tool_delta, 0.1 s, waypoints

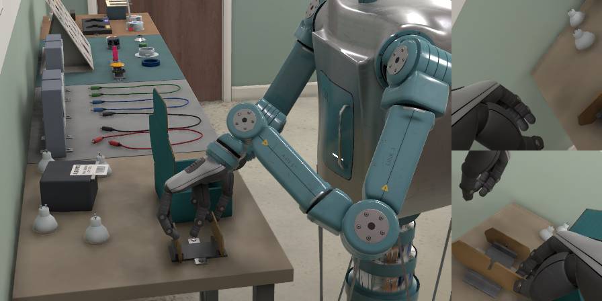R -26 671 1357, -3 96 -27, -99 -7 -13, 0, tips 15 39 124, 22 52 125, 3 53 125. L -73 620 1194, -4 97 -22, 97 9 24, 20, tips 15 -29 124, 21 -65 125, 4 -64 125. Base. Camera 724, 0 36 93, 100 0 0

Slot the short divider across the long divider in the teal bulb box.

R497504466500499500501t502518493i498488495m501494497 L516501499500500500491t500495499i500503499m500502499 B500500500
